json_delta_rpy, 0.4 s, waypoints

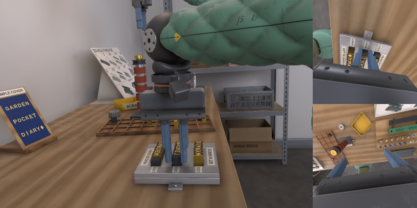R 766 -230 330, 0 0 -100, 0 -100 0, 110. L 632 399 42, 0 0 -100, 100 -6 0, 17. Camera 610 861 234, 11 -97 -20, -99 -10 -7

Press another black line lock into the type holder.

{"right": {"position": {"x": -0.1, "y": -0.2, "z": 0.1}, "rotation": {"roll": 0.1, "pitch": -0.1, "yaw": 0.0}}, "left": {"position": {"x": 0.1, "y": 0.8, "z": -4.2}, "rotation": {"roll": 0.0, "pitch": -0.1, "yaw": 0.5}, "grip": 0.00}}
